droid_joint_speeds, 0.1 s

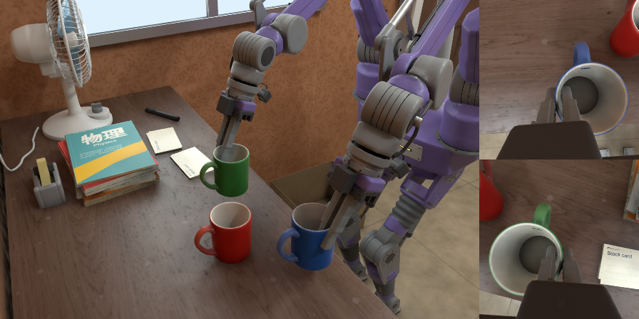R joints -21 32 101 -9 58 13, 620 57 912, 41 7 -91, 18 -98 0, 8. L joints 22 25 106 14 59 -25, 578 382 912, 42 0 -91, 1 -100 0, 7. Torso joints 270. Camera 931 775 1407, -37 -75 -54, -89 46 -2

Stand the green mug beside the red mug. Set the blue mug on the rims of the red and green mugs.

[-0.05, 0.45, -0.30, -0.03, 0.02, 0.06, 1.00, -0.12, -0.05, -0.34, -0.08, -0.02, 0.14, 1.00, 0.000]
